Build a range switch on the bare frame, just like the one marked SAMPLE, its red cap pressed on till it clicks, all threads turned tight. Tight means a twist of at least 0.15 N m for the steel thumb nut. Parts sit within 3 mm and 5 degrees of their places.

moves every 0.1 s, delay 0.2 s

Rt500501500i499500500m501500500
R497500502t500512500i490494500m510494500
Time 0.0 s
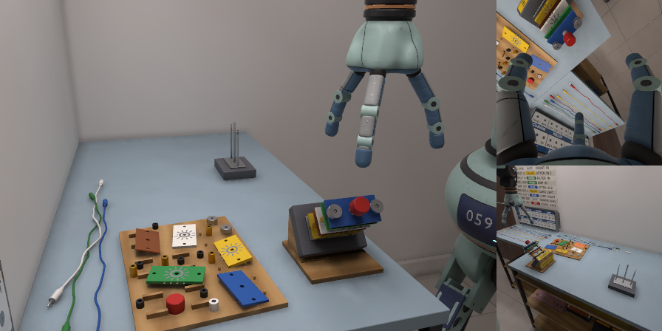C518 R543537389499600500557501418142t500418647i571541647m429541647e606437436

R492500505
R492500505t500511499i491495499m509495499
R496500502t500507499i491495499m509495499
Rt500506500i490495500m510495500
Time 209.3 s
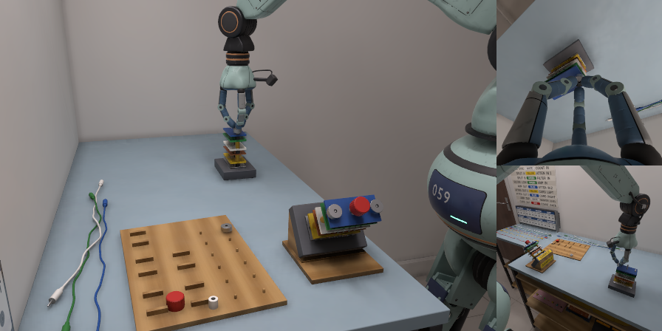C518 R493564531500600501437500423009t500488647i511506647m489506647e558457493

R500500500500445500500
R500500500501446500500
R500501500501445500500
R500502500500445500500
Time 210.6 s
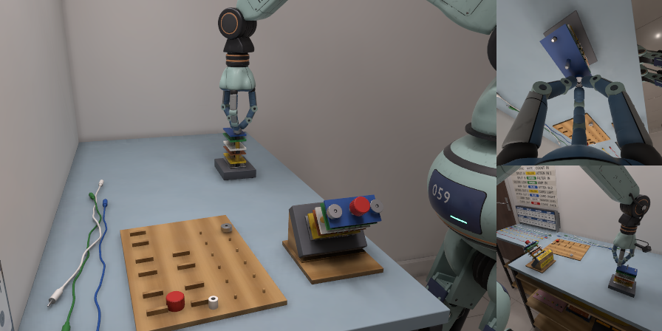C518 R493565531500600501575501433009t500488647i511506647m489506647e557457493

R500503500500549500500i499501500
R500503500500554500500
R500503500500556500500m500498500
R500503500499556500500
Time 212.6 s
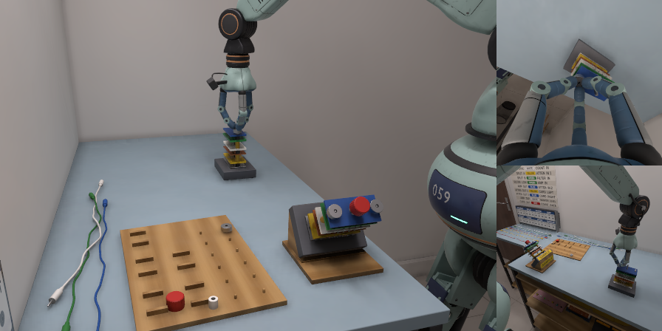C518 R493565532499600501490499599008t500487646i509508646m491506646e557457493

R500503499500555500500
R499503499500555500500t500505498i494495496m507495496
R499503499500556500500i493495496
R499503499499556500500
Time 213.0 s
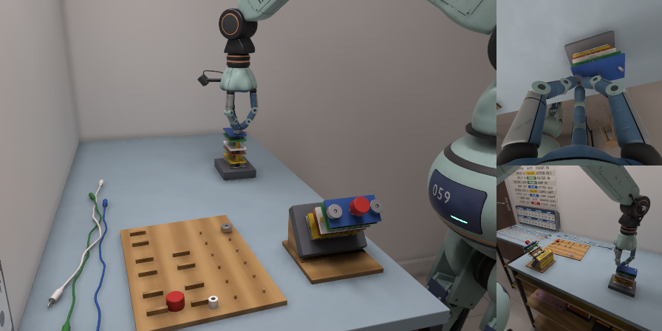C518 R493565532500600501558499582007t500488646i509507646m491506646e557457493

R499503500499555500500
R499503500500555500500
R499501500500544500500
R499499501500521500500
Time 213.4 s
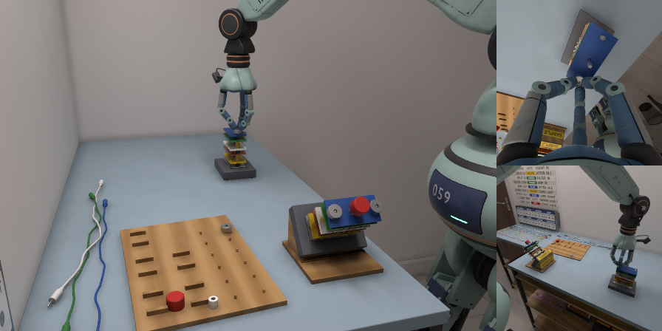C518 R493565531500600500599500512007t500488646i509507646m491506646e557457493

R499497501500493500500
R499496501501466500500
R499497501501451501500t500504498i495495496m506495496
R499498500500446501500t500501499i496496497m507496496
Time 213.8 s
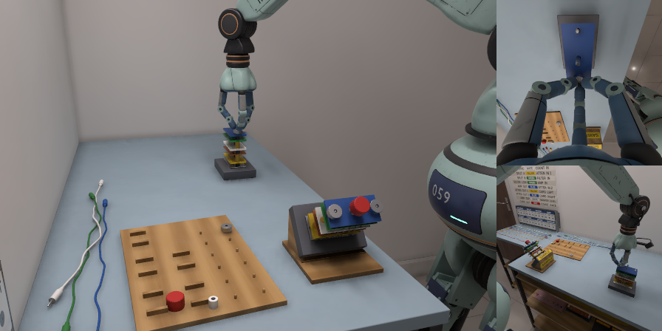C518 R493565531500600500598500480007t500488646i509507646m491506646e557457493

R500500500500446500500t500497503i504502503m497503502
R500500500500446500500t500497502m497503502
R500500500500446500500
R500500500500445500500
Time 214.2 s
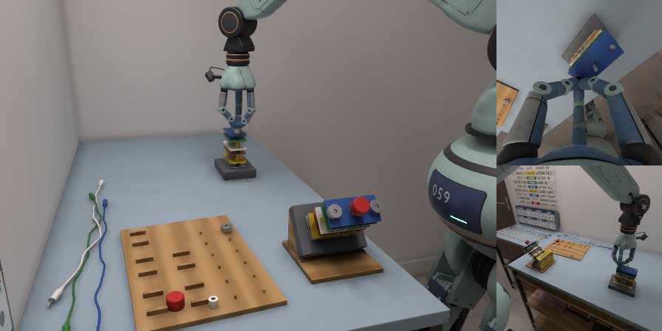C518 R493564531499600501583500556001t500490645i507504644m493503645e558457493

R500500500501444500500
R500500500501445500500
R500500500500446500500
R500500500500446499500
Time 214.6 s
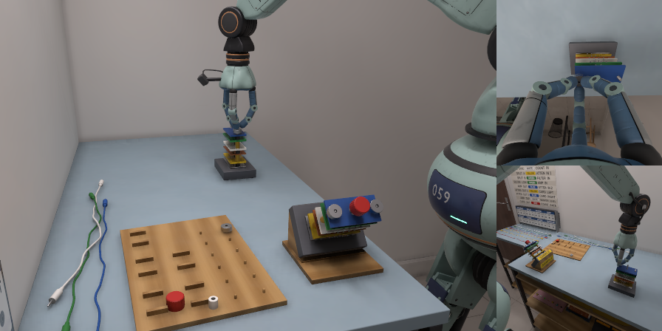C518 R493564531499600501515499599007t500488646i510506647m490506646e558457493

R500500500500446499500
R500500500500445500500
R500500500500444500500
R500500500500446500500
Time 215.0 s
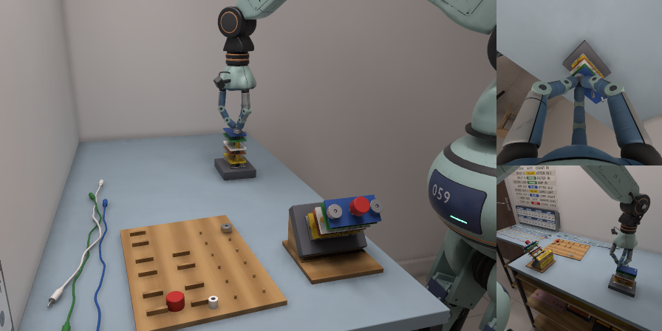C518 R493564531500600501438499578007t500488646i510506647m490506646e557457493

R500501500500446500500
R500501500500446500500
R500500500500445500500
R500500500501446500500
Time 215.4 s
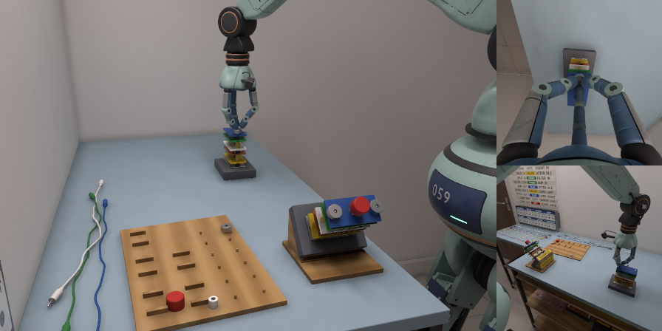C518 R493564531499600501400499506007t500488646i510506647m490506646e558457493

R500500500501445500500
R500500500500445500500
R500500500500445500500
R500500500501446500500
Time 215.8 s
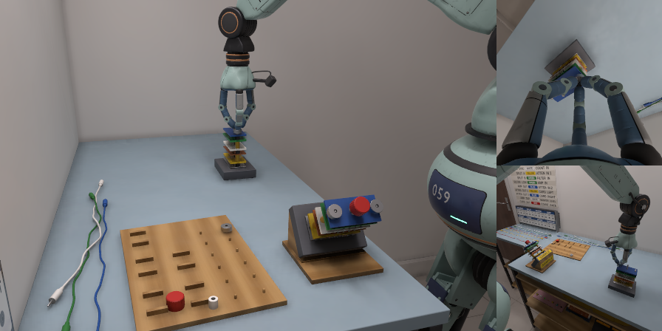C518 R493564531499600501437500423007t500488646i510506647m490506646e558457493

R500500500501446500500
R500500500500446500500
R500501500500446500500
R501502500500445500500
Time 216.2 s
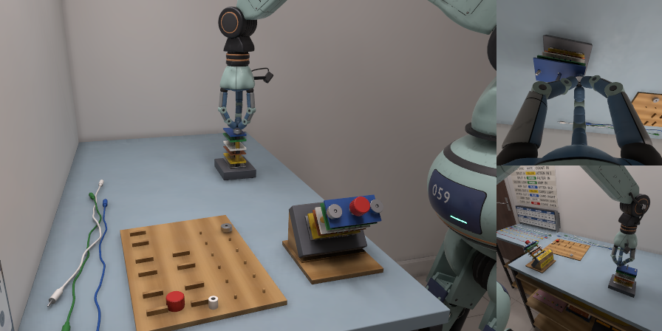C518 R493564531499600501504501400007t500488646i510506647m490506646e558457493

R501502500501458500500
R500501500501480500500
hold
hold
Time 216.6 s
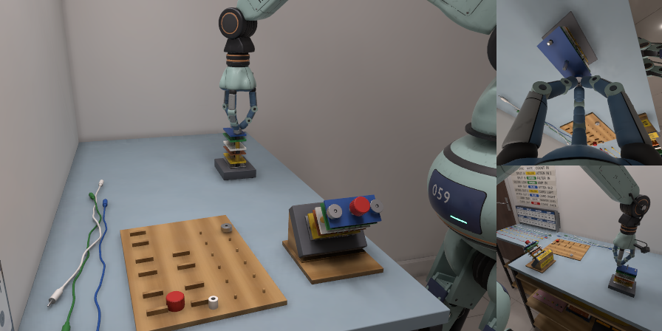C518 R493565531499600501572501430007t500488646i510506647m490506646e558457493

R500503500
R500504500500504500500
R500504500499523500500i500500499m499501501
R500504501499544500500
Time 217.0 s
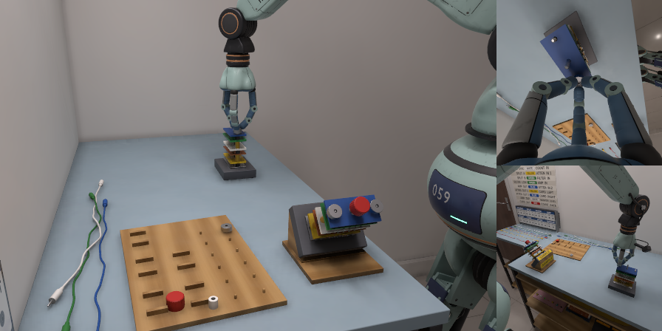C518 R493565531499600501575501434007t500488646i510506647m490505646e557457493

R500504501500554499500
R500504501500556499500m496501502
R500504500500556500500m496500502
R500504501500556500500m495500502
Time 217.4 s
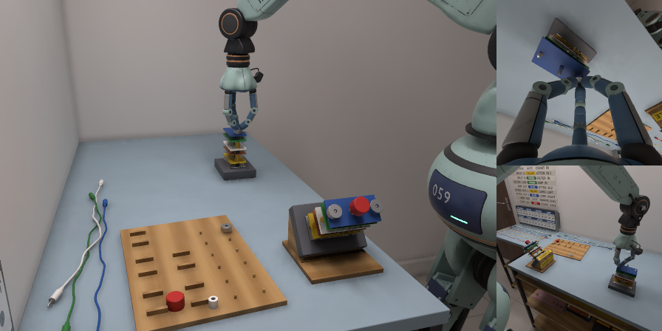C518 R493565531499600501530501405007t500488646i510506646m492507645e557457493

R500504501500557500500m494499503
R500504501500555500500
R500504501499555499500m493499503
R501504501499555499500m492498503
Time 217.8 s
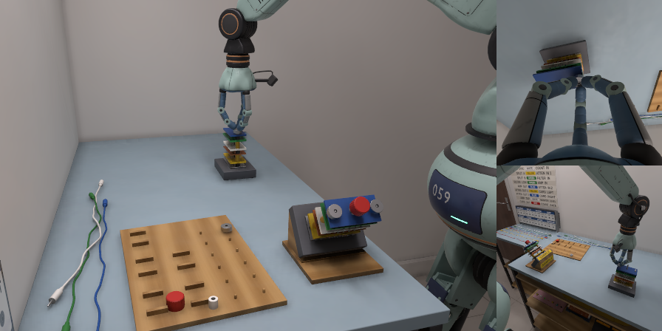C518 R493565531499600501449500414007t500488646i511506646m492507645e557457493

R501504501499556500500
R501504500500555500500m491498504
R501504501500556499500
R501504501499556500500m490498504
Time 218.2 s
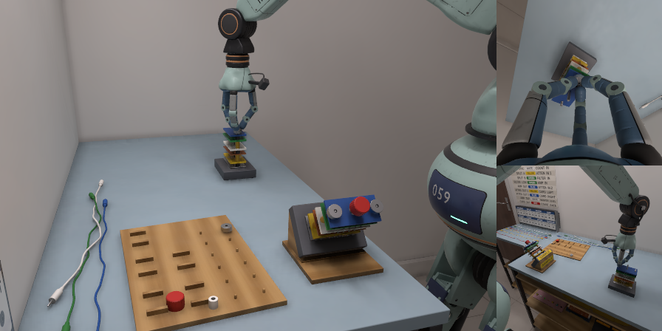C518 R493565531499600501401499489007t500488646i511506646m492507645e557457493

R501504500499555500500
R502504500499556500500m489499504
R502504500499557500500
R502504500499556499500m489499504
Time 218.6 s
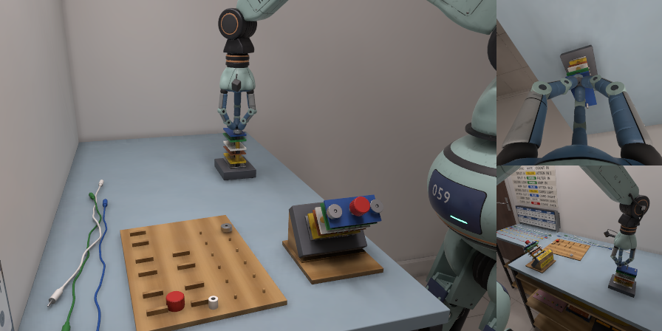C518 R493565531499600501425498567007t500488646i511506646m492506646e557457493

R501504500499555499500m488499504
R501504499499555500500
R502504499499556500500
R502504499499556500500m488500504
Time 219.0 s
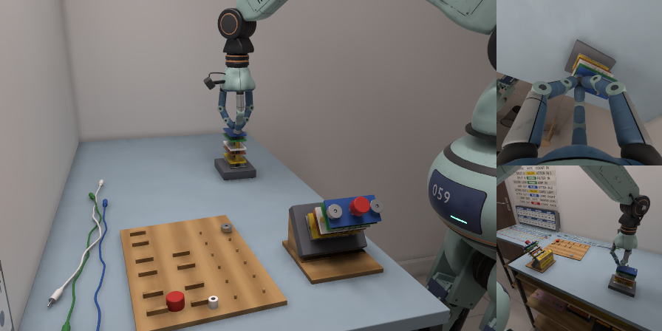C518 R493565531500600501489499599007t500488646i511506646m491505646e557458493

R501504499500555500500m488500505
R501504499500556500500m487501505
R500504498499556500500
R500505498499556500500
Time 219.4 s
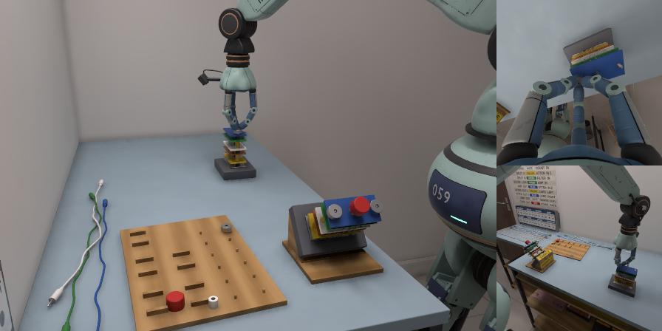C518 R493565532499600501566500575007t500488646i511506646m490504646e557457493

R500505499499555500500
R500504499500552500500m487502505
R499502499500533500500
R499500499500508500500m488503504
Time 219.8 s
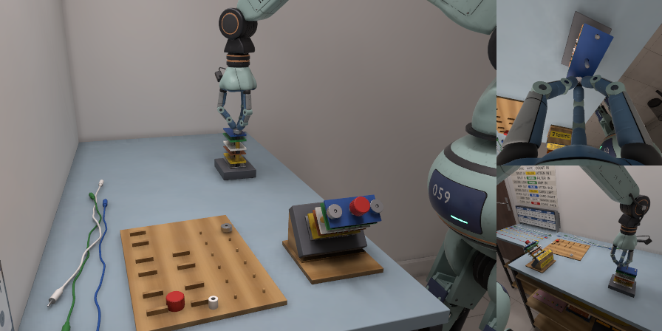C518 R493565532499600501600501502007t500488646i511506646m490505646e557457493

R499499499500480500500m489503504
R500499499500457500500m498502500
R500499500500447500500m508500497
R500500500500445500500m510499496
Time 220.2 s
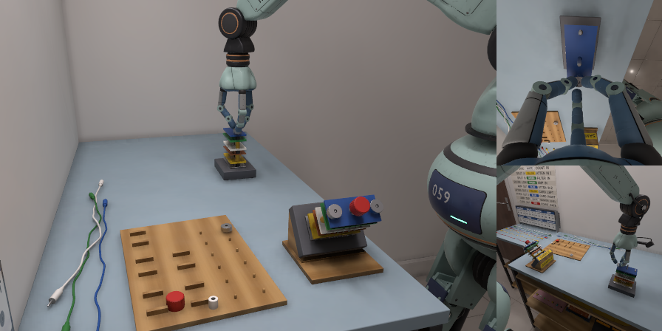C518 R493565531499600501599501487014t500488646i511506646m480506650e557457493

R500500500500445500500
R500500500500446500500
R500500500501445500500
R500500500501445500500m501500500
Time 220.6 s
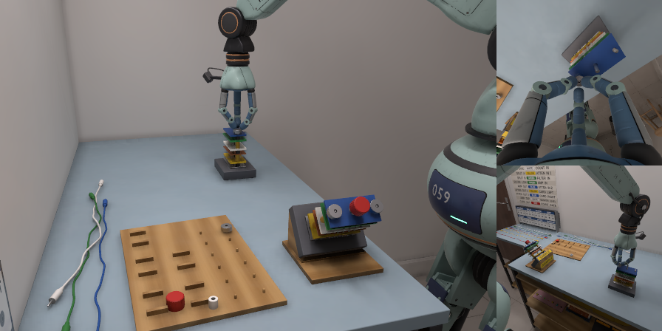C518 R493564531500600501577500563009t500488646i511506646m488506647e557457493

R500500500500446500500
R500500500500445500500
R500500500500446500500
R500500500500446500500
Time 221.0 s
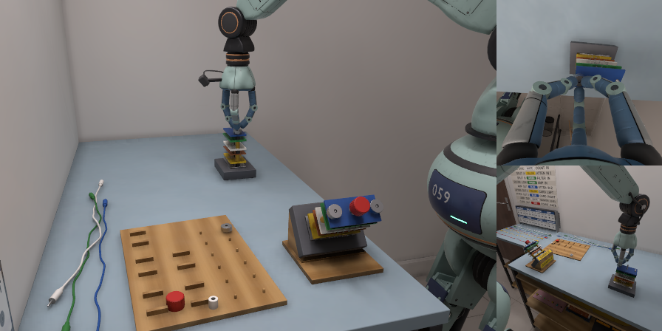C518 R493564531499600501494499600008t500488646i511506646m489506647e558457493

R500500500500445499500
R500500500500445499500
R500501500500445500500
R500501501500445500500
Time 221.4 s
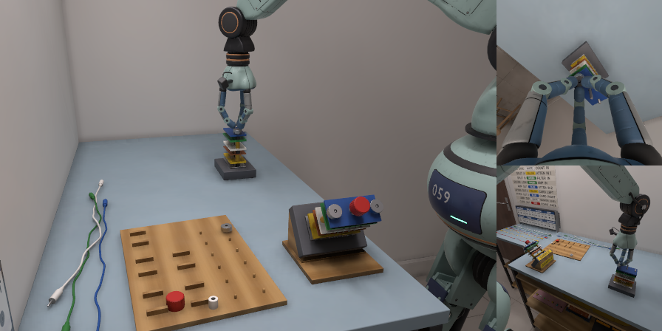C518 R493564531500600501423499563008t500488646i511506646m489506647e557457493

R500500500501445500500
R500500500500445500500
R500500500500445500500
R500500500500446500500
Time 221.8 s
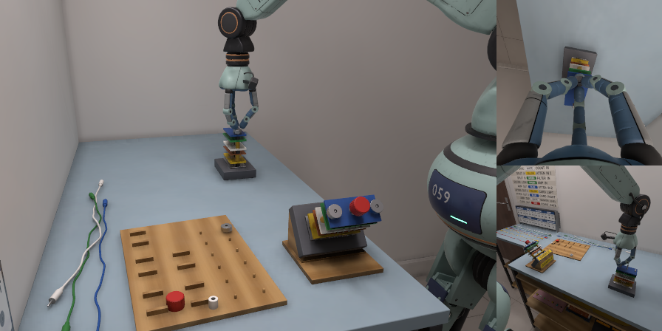C518 R493564531499600501401500484008t500488646i511506646m489506647e557457493

R500500500500445500500
R500500500501446500500
R500500500501445500500
R500500500500446500500
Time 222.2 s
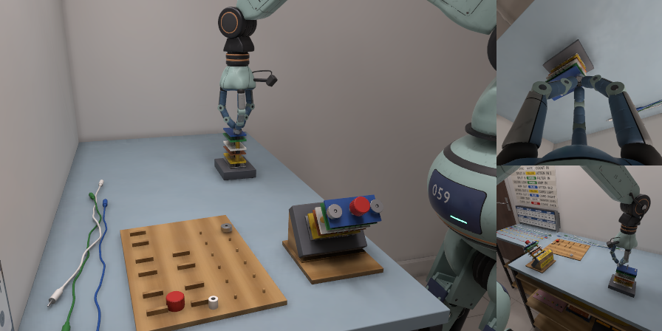C518 R493564531500600500436500423008t500488646i511506646m489506647e557457493

R500500500500446500500
R500500500500446500500
R500501500501444500500
R500503500501449500500
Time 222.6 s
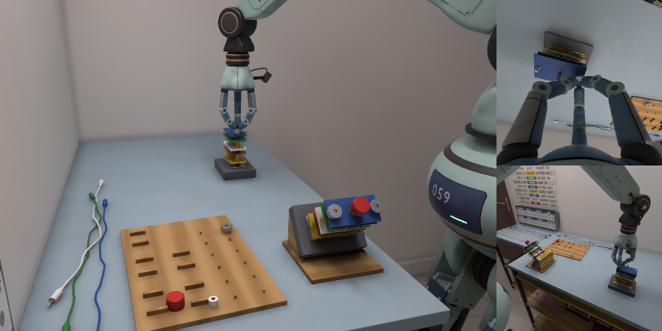C518 R493564531499600501513501401008t500488646i511506646m489506647e557457493

R500502500500469500500
R501501500500489500500
R501501500
hold
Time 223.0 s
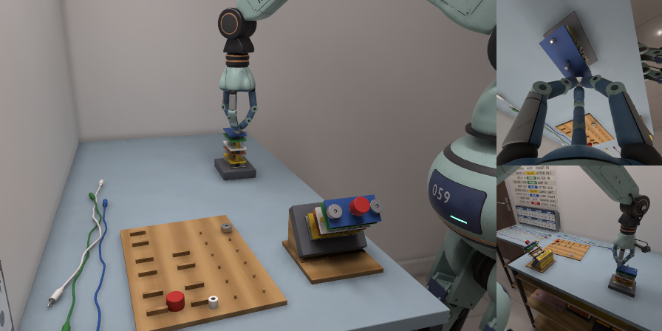C518 R493565531499600501574501432008t500488646i511506646m490506646e557457493

hold
R500503500
R500504500500504500500
R500505500500524500500m500502500
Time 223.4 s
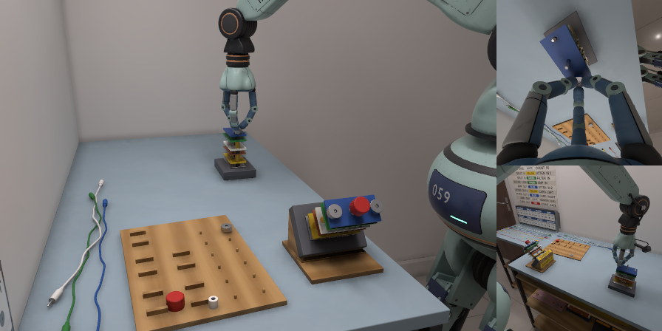C518 R493565531499600501575501434008t500488646i511506646m489505646e557457493

R500504501500544500500i499500500m500502501
R500504501499553500500m499502502
R500503501499555500500
R500503501500555499500m497500503
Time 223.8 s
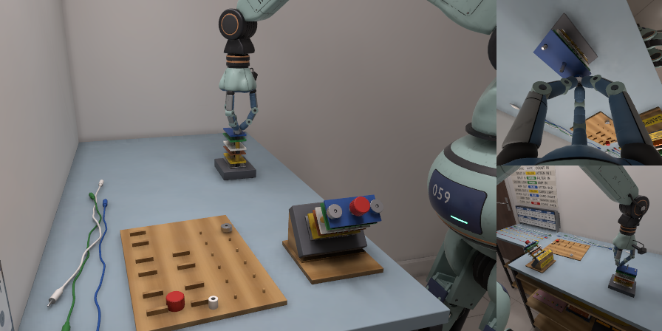C518 R493565531499600501539501408007t500488646i511506646m492507645e557457493

R500504501500555499500m496499503
R500504500500556500500m495499503
R501504501500556500500m494499503
R501504501499556499500m493498503
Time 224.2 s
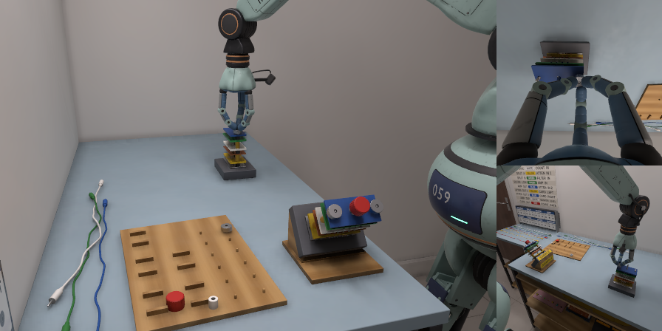C518 R493565531499600501468501405007t500488646i511506647m493508646e557457493

R501504501499555499500m492498503
R501505501500556500500
R501504500500555500500m491497503
R501504500499556500500m490497503
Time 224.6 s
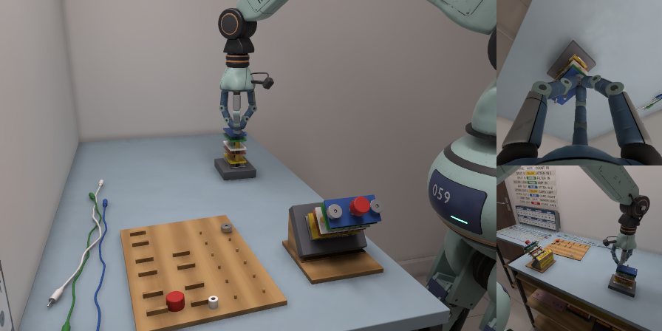C518 R493565531499600501405499469007t500488646i510506647m493507646e557457493

R501504501499555500500m490497503
R501504501499556499500m490497503
R501504500499555499500m489498503
R501504500499555500500
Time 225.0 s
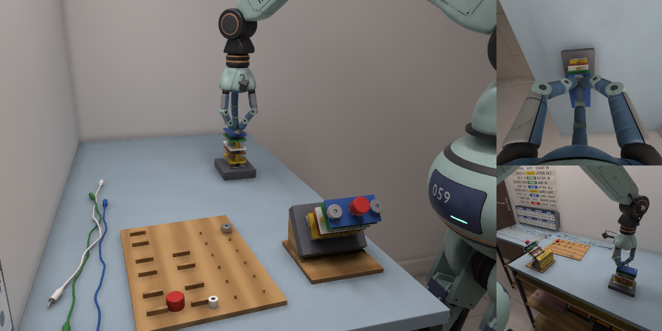C518 R493565531499600501414498550007t500488646i510506646m492506646e557457493

R502504500499556500500m489499504
R502504500499556500500m489499504
R502504499499556500500
R501504499499556500500
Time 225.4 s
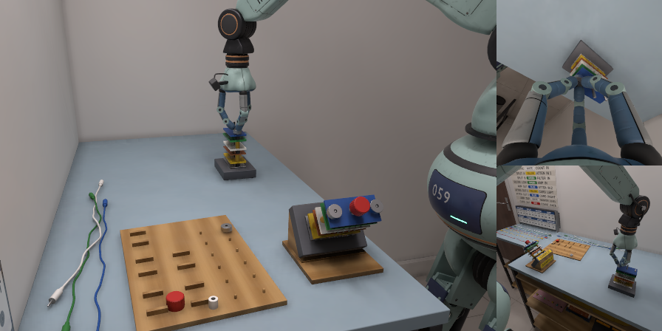C518 R493565531499600501468499595007t500488646i510506646m491505645e557457493

R501504499499556500500m488500505
R501504499500555499500m488501505
R501504498500556499500
R500504498499555500500m488502505
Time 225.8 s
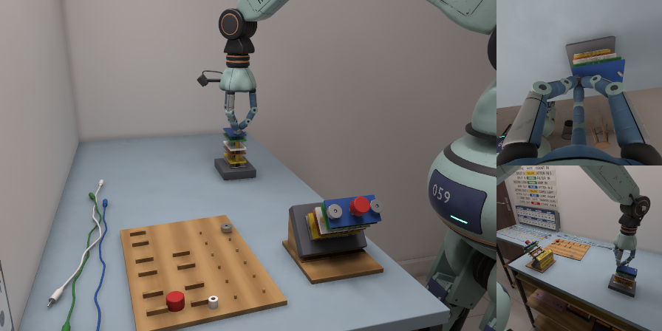C518 R493565532499600501549500587007t500488646i510506646m491504646e557457493

R500504499499556501500
R500505499500555500500m488502505
R500504498500551500500
R499502498500533500500m488503505
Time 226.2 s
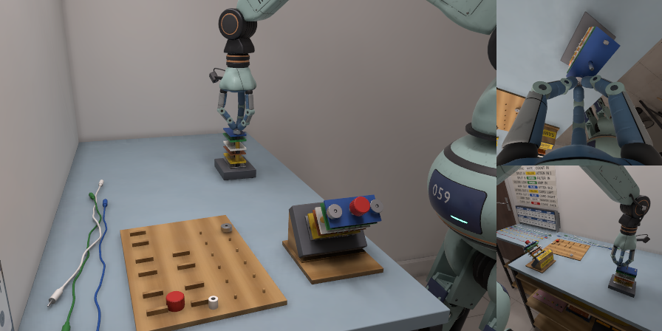C518 R493565532499600501599501512007t500488646i510506646m490505646e557457493

R499499499500509500500
R499499499500479500500
R500499499500456500500m498502500
R500499500500448500500m508500497
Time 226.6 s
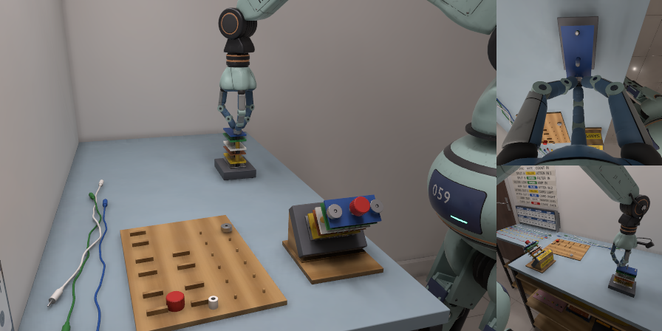C518 R493565531500600501598501480013t500488646i510506646m482506650e557457493

R500500501500446500500m510499496
R500500501500446500500
R500500500500445500500
R500500500500446500500
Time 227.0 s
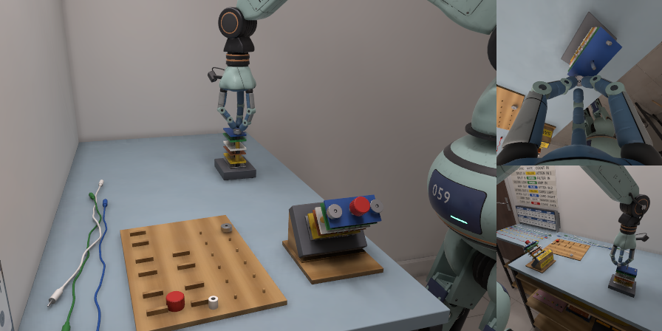C518 R493564531499600501589500546010t500488646i510506646m486507648e557457493

R500500500500446500500
R500500500500446500500
R500500500501444500500
R500500500501444500500
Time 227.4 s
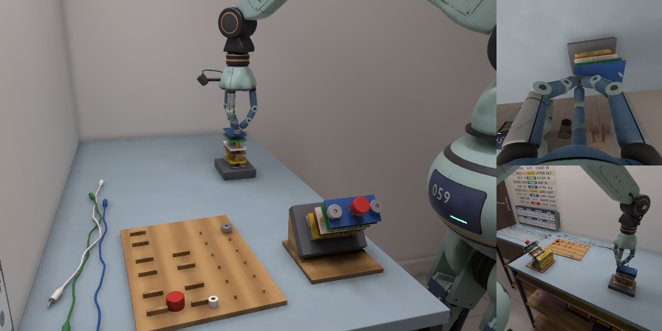C518 R493564531500600501526500596008t500488646i510506646m489506647e557457493

R500500500500446500500
R500500500500446500500
R500501500500445499500
R500500500500444499500
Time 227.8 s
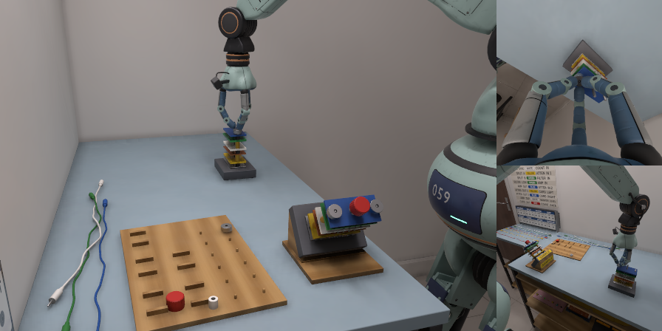C518 R493564531499600501445499584008t500488646i510506646m489506647e558457493

R500500500500445500500
R500500500500445500500
R500500500500445500500
R500500500500446500500
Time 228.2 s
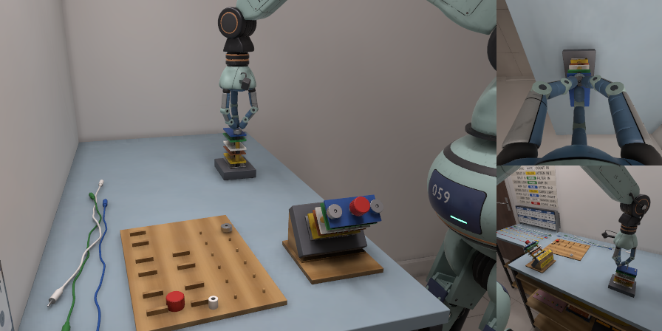C518 R493564531500600501401499516008t500488646i510506646m489506647e557457493

R500500500501446500500
R500500500501446500500
R500500500500445500500
R500500500500446500500
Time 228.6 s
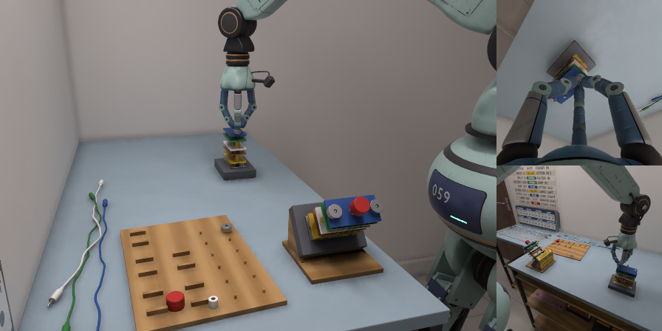C518 R493564531500600501421500438008t500488646i510506646m489506647e557457493

R500501500500445500500
R500500500501445500500
R500500500501446500500
R500501500500445500500
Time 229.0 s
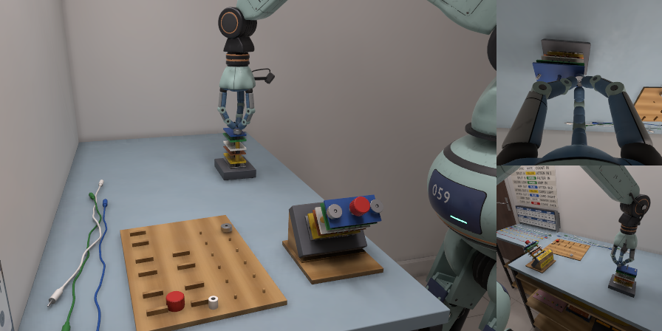C518 R493564531500600501504501400008t500488646i510506646m489506647e557457493

R500503500500450500500
R501502500500468500500
R501501500
R500501500
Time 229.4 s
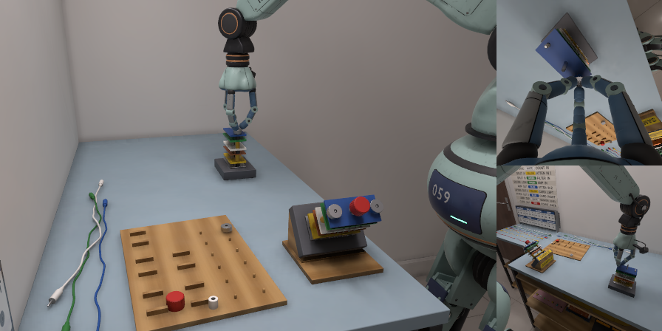C518 R493565531499600501568501427008t500488646i510506646m489506647e557457493

Ri501500501
hold
R500503500
R500504500500504500500
R500505500500523500500i502499501
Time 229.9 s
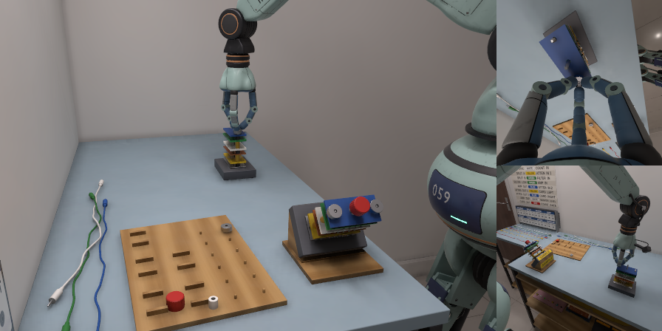C518 R493565531499600501574501433008t500488646i509506646m489506647e557457493

R499504500500544500500i502500501
R499504500500554500500
R499504500500555500500i502502502m501498499
R499504500499555500500i502503502
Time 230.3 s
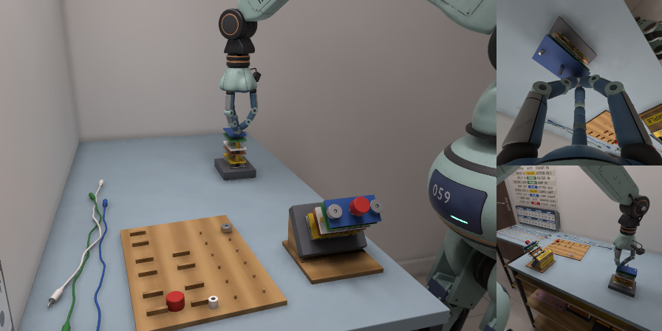C518 R493565531500600501538501408008t500488646i510504646m489508647e557457493

R499504500499555500500m501497499
R499504501500556500500i501504502
R500504501500556500500m502497499
R500504500500555500500i501505502
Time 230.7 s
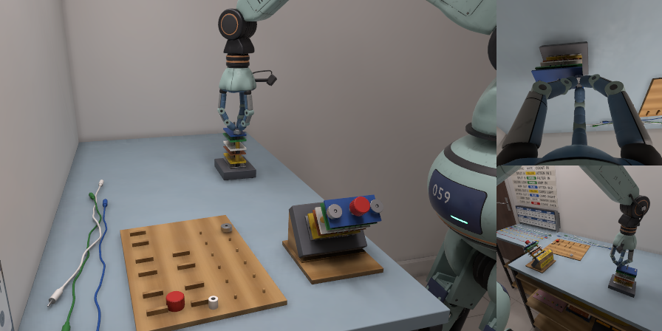C518 R493565531500600501458500409008t500488646i511504646m489507647e557458493

R500504500500555500500
R500504501500556500500m503497498
R500504501500556500500i501505502
R500505501500555500500m503497498
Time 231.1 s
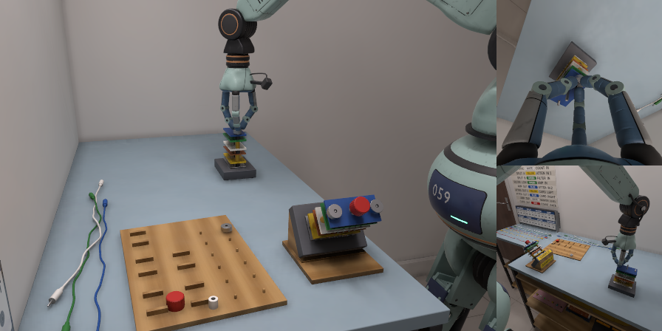C518 R493565531500600501405500470009t500488646i511505646m489507647e557457493

R500506500500556500500i501505502
R500506500500557500500i500506503
R500505501499556500500
R501505501499555500500m504498498
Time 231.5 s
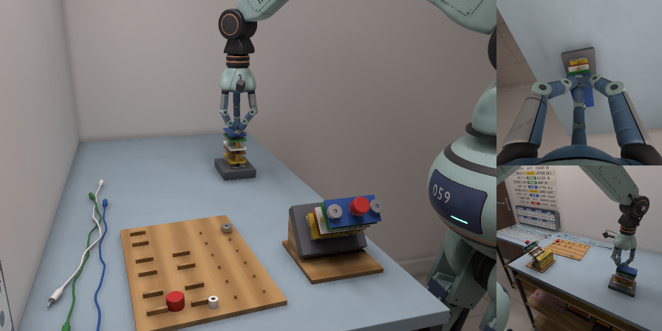C518 R493565531499600501419499559008t500488646i511505646m488506647e557457493

R501506501500556499500i501507503
R501506500500556499500
R501506500499556499500i501508503m505498498
R501506500499556499500
